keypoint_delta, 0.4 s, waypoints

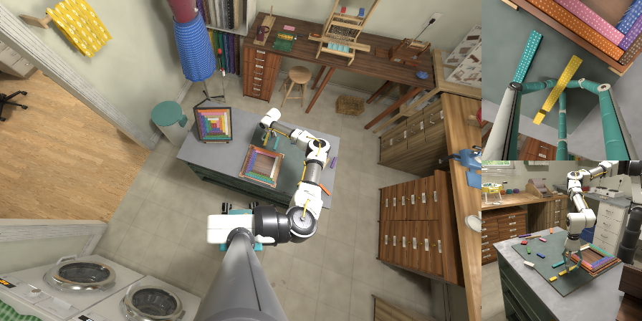R 198 1132 625, 0 100 0, -94 0 33, 20, tips 0 -18 199, 12 9 198, -12 9 198. Base. Camera 1164, 0 93 36, 100 0 0

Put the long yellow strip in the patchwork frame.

R495463455503497494531502484t500507498i499495499m501493499 B500500500
